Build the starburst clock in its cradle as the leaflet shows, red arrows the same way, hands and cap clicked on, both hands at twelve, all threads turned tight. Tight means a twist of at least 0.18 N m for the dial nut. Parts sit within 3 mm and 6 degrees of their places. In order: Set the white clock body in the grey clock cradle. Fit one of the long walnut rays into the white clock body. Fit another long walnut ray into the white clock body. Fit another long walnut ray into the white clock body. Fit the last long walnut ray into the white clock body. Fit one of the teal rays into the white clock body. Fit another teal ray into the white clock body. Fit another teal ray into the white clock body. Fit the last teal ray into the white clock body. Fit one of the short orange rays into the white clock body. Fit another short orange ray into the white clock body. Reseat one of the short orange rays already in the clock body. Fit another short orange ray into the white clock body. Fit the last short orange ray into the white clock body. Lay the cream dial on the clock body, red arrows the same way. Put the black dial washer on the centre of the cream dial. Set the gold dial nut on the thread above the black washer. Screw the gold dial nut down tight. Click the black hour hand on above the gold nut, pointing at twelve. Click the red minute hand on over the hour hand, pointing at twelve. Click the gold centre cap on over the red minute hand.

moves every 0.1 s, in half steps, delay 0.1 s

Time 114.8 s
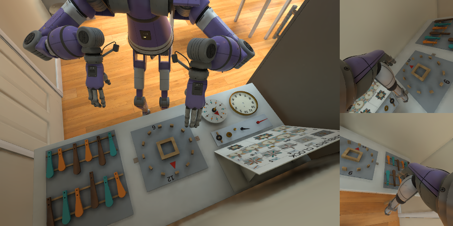C562 R438646353500600500494500400096t515488623i521606624m504606625r487607622e370622396 L524634326500600500506500600096t515512623i521394624m504394625r488393622e581620388

hold
B501499503
B504495510
B507490520
B511486531
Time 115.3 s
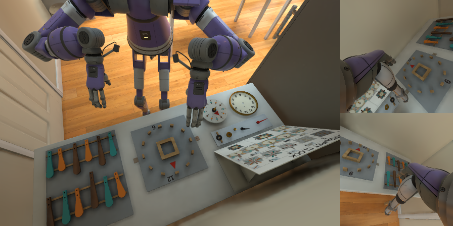C562 R439645350500600500497500400096t515488623i521606624m504606625r487607622e369622391 L526634326500600500503500600096t515512623i521394624m504394625r488393622e581620390

B515482541
B519478549
B522474557
B525472564
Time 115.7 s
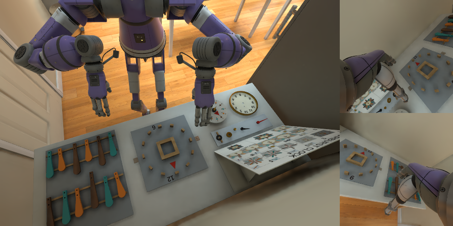C562 R444645338500600500512500401096t515488623i521606624m504606625r487607622e369622369 L534634327500600500489500599096t515512623i521394624m504394625r488393622e579620398

B527470569
B528468573
B530466577
B531465580
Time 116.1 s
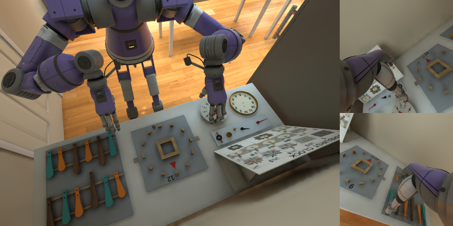C562 R455645322500600500533500406096t515488623i521606624m504606625r487607622e376622335 L546634330500600500467500594096t515512623i521394624m504394625r488393622e574620410

B531466579
B531466577
B530467577
B528468574
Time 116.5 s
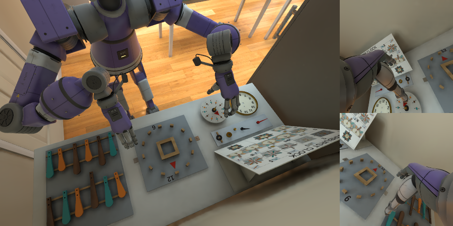C562 R471646307500600500555500416096t515488623i521606624m504606625r487607622e391622301 L557634337500600500445500584096t515512623i521394624m504394625r488393622e565620421

B526470568
B523473560
B521476554
B517480545
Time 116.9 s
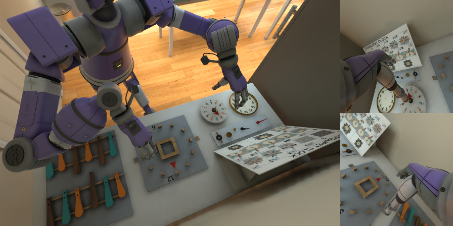C562 R486646298500600500570500428096t515488623i521606624m504606625r487607622e408622277 L565634343500600500430500572096t515512623i521394624m504394625r488393622e557620428

B514484537
B510488527
B506492517
B502497507
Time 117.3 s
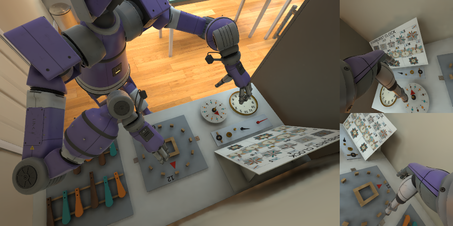C562 R494646295500600500576500435096t515488623i521606624m504606625r487607622e418622267 L568634347500600500424500565096t515512623i521394624m504394625r488393622e553620430

hold
hold
hold
hold
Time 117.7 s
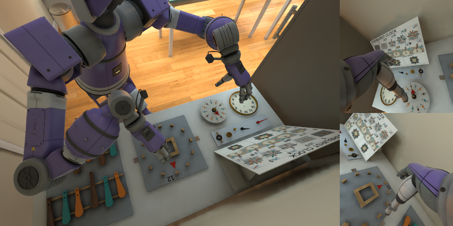C562 R494646295500600500576500435096t515488623i521606624m504606625r487607622e418622267 L568634348500600500424500565096t515512623i521394624m504394625r488393622e553620431

hold
Li499500500m500505500r500501500
Li497500500m500529496r500518501
Li496500500m501553477r501548490
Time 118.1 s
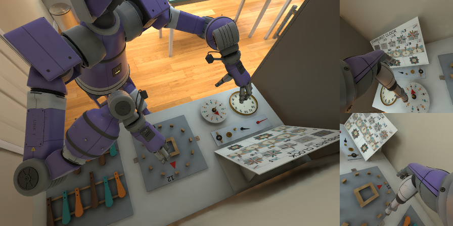C562 R494646295500600500576500435096t515488623i521606624m504606625r487607622e418622267 L568634348500600500424500565096t515512623i520394624m504403625r488398622e553620431

Li495500500m502553460r502563461
Lm502532455r502544449
Lm501511471r502518456
Lm500501489r501501483
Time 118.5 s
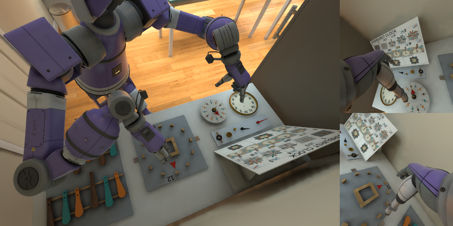C562 R494646295500600500576500435096t515488623i521606624m504606625r487607622e418622267 L568634348500600500424500565072t515512623i515395624m506456578r490459573e553620431

Lm500500497r500501493
Lr500500497
hold
Lr500500499
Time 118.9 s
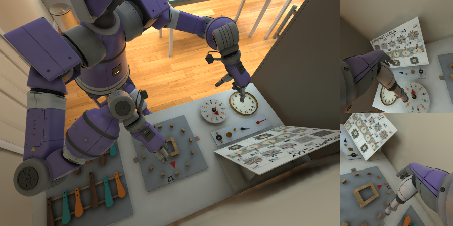C562 R494646295500600500576500435096t515488623i521606624m504606625r487607622e418622267 L568634348500600500424500565072t515512623i515395624m506456575r490460566e553620431

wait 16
R486506478500496500500 L500514504500516500500t500495502i500511502
R466510455500490500500 L500532509500536500500t500489502i500517500
R445514437500484500500 L501548513500556500500t500489501i500516497
R429518421500478500500 L502560515500570500500t500489500i500512490
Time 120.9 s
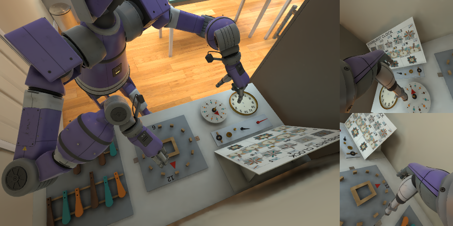C562 R489647289500600500579500439096t515488623i521606624m504606625r487607622e402616267 L568638349500600500438500578058t515505625i515409625m506456575r490460566e550620438

R421522415500476500500 L502566517500578500500t500491496i501511484
R415524417502474499500 L503570519500582500500t500490490i501510487
R410526424502472499500 L503570519500580500500t500488483i501510492
R408526437500472500500 L502566517500578500500t500490486i500503498
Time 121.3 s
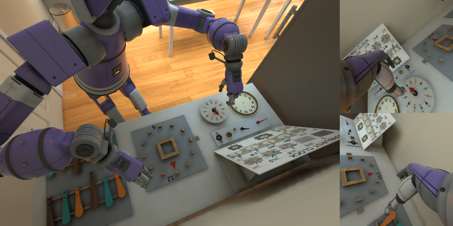C562 R472652271500600500589501455096t515488623i521606624m504606625r487607622e373592276 L568653353500600501492499600036t516491619i516424609m506456575r490460566e547621445

R408526450499472498500e450408550 L502564517500574500500t501489491i501504500
R412524464499472498500e467430543 L502558515500568500500t499499500i500503499m500500499
R414524477500474500500e476446536 L501552513499564498500t500491499i502513496m500500497r500500498
R413526491500474500500e471474539 L502550512499562498500t501497499i500501500m500501500r500500501
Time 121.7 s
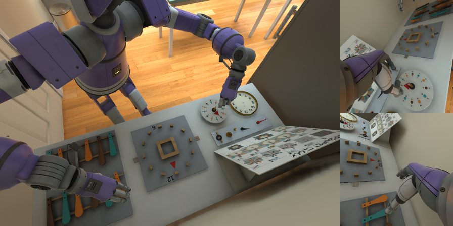C562 R452658261500600500597500475096t515488623i521606624m504606625r487607622e364575286 L569666356500600500544500590024t516482608i517429607m506456574r490460566e547626439

R408526503500470500500e460502547 L502550512500558500500t501500498r500500501
R403528524500468500500e455512555 L500544509500544500500t501500499i499496502m500500501r500500501
R399530544500466500500 L501536506502528499500i500498501
R404530562500466500500 L502520504502512499500t500498500i500499500
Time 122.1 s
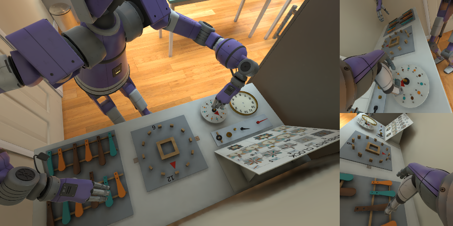C562 R431664263500600500600500496096t515488623i521606624m504606625r487607622e355576298 L569677358499600499574501567020t517478607i517430608m506457574r490460566e548629431

R410530573501468502500
R415528581501470502500
R420526587501472502500
R428524592501474502500
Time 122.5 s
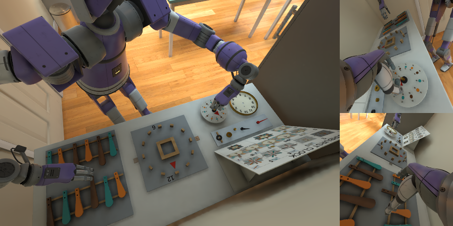C562 R411670279500600499598500519096t515488623i521606624m504606625r487607622e347575313 L569678359499600500576500565020t517477606i517429608m506456574r490460566e548630430

R436520590501478502500e486484558
R450516571501484502500e494482542
R466510546501488502500e497488527
R483504523e500496512
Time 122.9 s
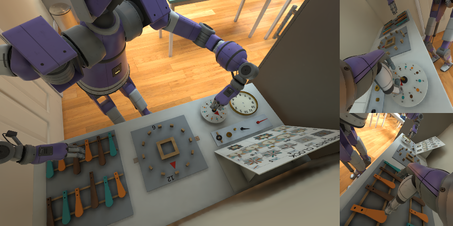C562 R399674296500600499595500532096t515488623i521606624m504606625r487607622e345572323 L569679359500600500576500565020t517477606i517429608m506456574r490460566e548630431

Re501498502
hold
R500500500
L500502500
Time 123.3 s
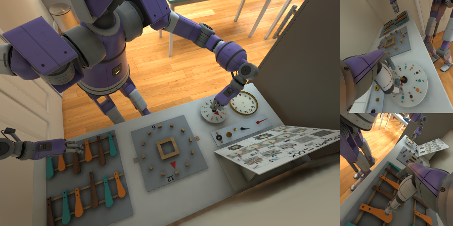C562 R397675297500600500594500534096t515488623i521606624m504606625r487607622e345572324 L569678359500600500576500565020t517477606i517429608m506456574r490460566e548630431

L498520501
L498536501
L499540498
L501536497499500498500
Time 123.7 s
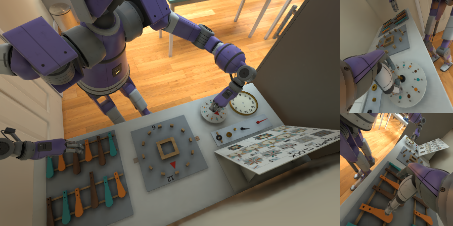C562 R397675297500600500594501534096t515488623i521606624m504606625r487607622e345572324 L569684359499600500576500565020t517477606i517429608m506456574r490460566e547632430

L500532500
L498526501
L500524500
L500522500
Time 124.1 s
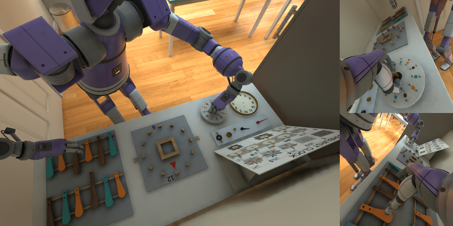C562 R397675297500600500594501534096t515488623i521606624m504606625r487607622e345572324 L569691359500600500576500565020t517477606i517429608m506456574r490460566e546634429

L500514500
hold
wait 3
Lt501495500i501505500
hold
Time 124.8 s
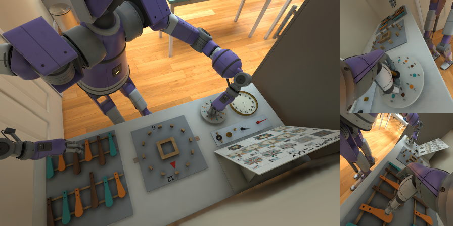C562 R397675297500600500594501534096t515488623i521606624m504606625r487607622e345572324 L569692359500600500576500565019t517477607i517429608m506456574r490460566e546635428

Li500505500
Li500505500
Lt500498500i500505500
Lt500498500i501505500
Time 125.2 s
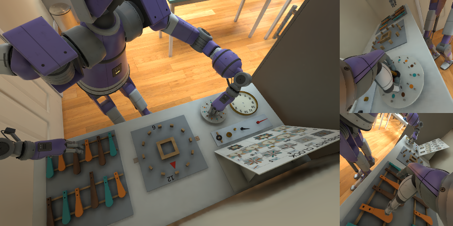C562 R397675297500600500594501534096t515488623i521606624m504606625r487607622e345572324 L569692359500600500576500565012t517473607i518436608m506456574r490460566e546635428

Lt500499500i500501500
Lt500497498i501503498m500500499r500500499
Lm500500498r500500498
Lt500496498i500505498r500500497
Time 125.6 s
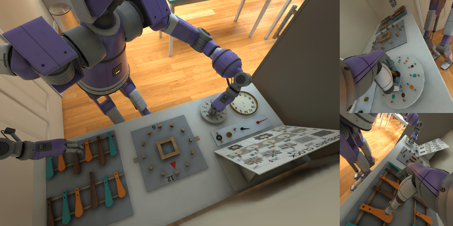C562 R397675297500600500594501534096t515488623i521606624m504606625r487607622e345572324 L569692359500600500576500565010t518471606i518437608m506456573r490460565e546635428

Li500506498m500500498
Lt500496498i501507498m500500498r500499498
L499486498t500495498m500500497r500499498
L499460498i501508497m500500497r500500497
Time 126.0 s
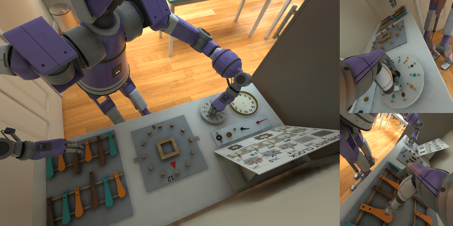C562 R397675297499600500594501534096t515488623i521606624m504606625r487607622e345572324 L569691358500600500576500565009t518471607i518437608m506456570r490459562e546635429

L483446486500504500500t500494497i501508496m500500497r500500497
L455458463500508500500t501492496i502510495m500500497
L433476445500510500500t501491496m500500497r500499497
L422490438500512500500i502511495
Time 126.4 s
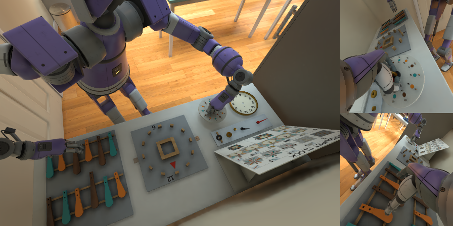C562 R397675297499600500594501534096t515488623i521606624m504606625r487607622e345572324 L560683351501600500579500561009t518471607i518437608m506456566r490459559e547634427

L422498438500512500500t500490495m500499498r500499498
L424500437500512500500t500489494i502512494
L421500436499512503500t500488494
L422498438499512503500t501488494i503513493m500500501r500500501e491512446
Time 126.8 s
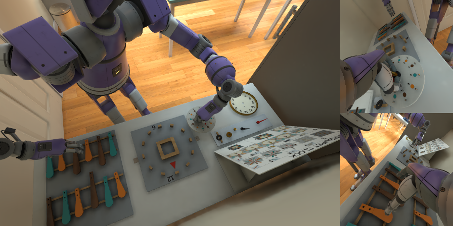C562 R397675297499600500594501534096t515488623i521606624m504606625r487607622e345572324 L544682337500600500584500554010t518471607i518438609m506455564r490458557e545639417

L421498436500512500500t501487494e490510441
L423498435500512500500t501486493i503514492
L421502436498514501500
L425498439498512501500t501485492i501515491m500500499r500500499
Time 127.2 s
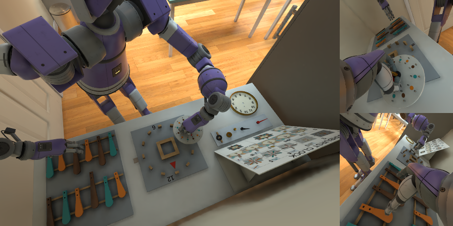C562 R397675297499600500594501534096t515488623i521606624m504606625r487607622e345572324 L527683323500600500589500545010t517471608i519438609m506455565r490458558e542641403

L422500438500512500500
L423500440500512500500t502484491i503516490
L427498442498512501500
L443498454498508501500t502483491i504517490m500500499r500499499
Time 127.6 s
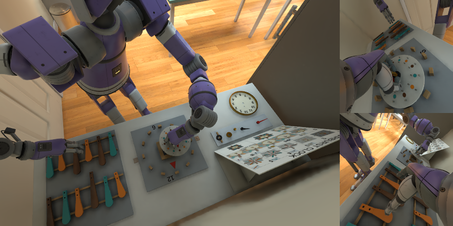C562 R397675297499600500594501534096t515488623i521606624m504606625r487607622e345572324 L510683310500600500593500537010t518471608i518438609m506455565r490458557e536643388

L466500471499506498500t502482490
L487500489
hold
hold
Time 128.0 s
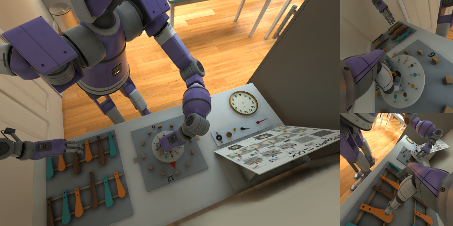C562 R397675297499600500594501534096t515488623i521606624m504606625r487607622e345572324 L506683306500600500594500534010t518471608i518438609m506455564r490457556e534643383

hold
L500498500
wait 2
L498502501498502496500
L496506502497504490500
L496508502499504489500
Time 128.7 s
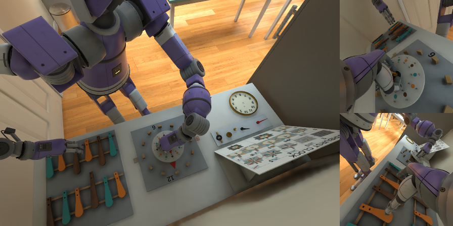C562 R397675297500600500594501534096t515488623i521606624m504606625r487607622e345572324 L505683306502600499594498533010t518471608i518438609m506455564r490457556e534643383

L498508501499502494500
L500510500
L500510500
L500508500
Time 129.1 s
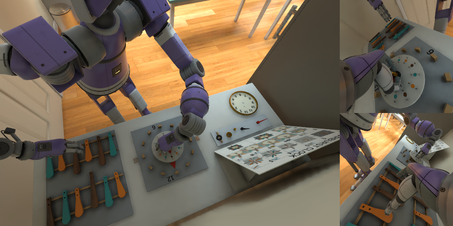C562 R397675297500600500594501534096t515488623i521606624m504606625r487607622e345572324 L505685306507600498595494532010t518471608i518438609m506455564r490457556e533643384

L500508500
L500510500
L500510500
L500508500
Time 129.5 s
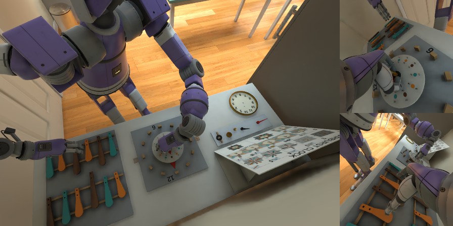C562 R397675297500600500594501534096t515488623i521606624m504606625r487607622e345572324 L505687306506600498595495532010t518471608i518438609m506455564r490457556e533644384

L500508500
L500510500
L500510500
L500506500
